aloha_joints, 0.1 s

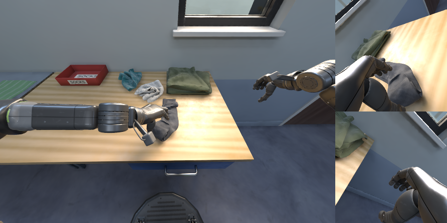R joints 73 77 -53 101 61 -63 35, 562 -459 923, 17 -3 -98, 97 -17 18, 63, tips 15 8 124, 21 86 125, 4 86 125, -12 86 122, -28 88 110. L joints 102 42 -96 131 49 -56 61, 428 19 871, 13 -12 -98, -72 67 -18, 86, tips 15 4 124, 21 -96 127, 4 -98 126, -12 -98 122, -28 -99 105. Torso joints 187. Base. Head -2 39. Camera 156 -5 1266, 66 -3 -75, -4 -100 0
[1.773, 0.728, -1.672, 2.291, 0.847, -0.982, 1.064, 0.90, 0.015, 0.004, 0.124, 0.021, -0.096, 0.127, 0.004, -0.098, 0.126, -0.012, -0.098, 0.122, -0.028, -0.099, 0.105, 1.282, 1.342, -0.921, 1.757, 1.068, -1.097, 0.607, 0.65, 0.015, 0.008, 0.124, 0.021, 0.086, 0.125, 0.004, 0.086, 0.125, -0.012, 0.086, 0.122, -0.028, 0.088, 0.110, 0.187, 0.000, 0.000, 0.000, -0.036, 0.689]

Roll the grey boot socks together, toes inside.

[1.746, 0.741, -1.671, 2.303, 0.787, -0.965, 1.079, 0.90, 0.014, 0.005, 0.124, 0.021, -0.100, 0.125, 0.004, -0.098, 0.126, -0.013, -0.098, 0.122, -0.027, -0.099, 0.106, 1.282, 1.342, -0.921, 1.757, 1.068, -1.097, 0.607, 0.66, 0.015, 0.008, 0.124, 0.021, 0.086, 0.125, 0.004, 0.086, 0.125, -0.012, 0.086, 0.122, -0.028, 0.088, 0.110, 0.187, 0.000, 0.000, 0.000, -0.033, 0.688]
